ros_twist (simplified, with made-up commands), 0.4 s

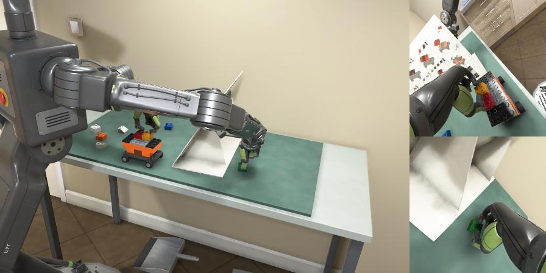R 572 -342 27, 0 0 -100, 79 61 0, 8, tips 17 31 106, 18 63 107, 7 45 63, -10 43 56, -22 42 51. L 374 -44 120, 0 0 -100, -36 93 0, 11, tips 18 -29 107, 18 -66 108, 6 -44 65, -10 -42 57, -22 -41 52. Base. Camera -330 -966 693, 66 60 -45, 69 -73 4

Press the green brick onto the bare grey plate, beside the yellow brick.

right_twist: {linear: {x: 0.000, y: 0.000, z: 0.000}, angular: {x: 0.00, y: 0.00, z: 0.00}}
right_gripper: {position: 0.000}
right_thumb: {thumb_x: 0.000, thumb_y: 0.000, thumb_z: 0.000}
right_index: {index_x: 0.000, index_y: 0.000, index_z: 0.000}
right_middle: {middle_x: 0.000, middle_y: 0.000, middle_z: 0.000}
right_ring: {ring_x: 0.000, ring_y: 0.000, ring_z: 0.000}
right_little: {little_x: 0.000, little_y: 0.000, little_z: 0.000}
left_twist: {linear: {x: 0.001, y: -0.003, z: 0.000}, angular: {x: 0.00, y: 0.00, z: 0.00}}
left_gripper: {position: 0.004}
left_thumb: {thumb_x: 0.000, thumb_y: -0.013, thumb_z: -0.001}
left_index: {index_x: 0.000, index_y: 0.012, index_z: 0.000}
left_middle: {middle_x: 0.000, middle_y: 0.000, middle_z: 0.016}
left_ring: {ring_x: 0.000, ring_y: 0.003, ring_z: 0.017}
left_little: {little_x: 0.002, little_y: 0.002, little_z: 0.014}
cmd_vel: {linear: {x: 0.000, y: 0.000}, angular: {z: 0.000}}
